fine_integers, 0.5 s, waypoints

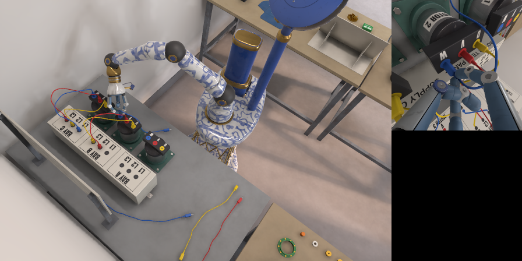R 349 -441 188, 60 41 -68, 56 39 73, 14, tips 0 28 100, 9 1 141, -8 1 141. Base. Camera 963 143 1488, -47 -13 -87, -42 91 8
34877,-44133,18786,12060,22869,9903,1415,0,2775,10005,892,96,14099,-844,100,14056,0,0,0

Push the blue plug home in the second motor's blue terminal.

34801,-44264,19060,12005,22744,10051,1242,0,2776,10179,1591,486,14007,-1538,490,13966,4,20,1
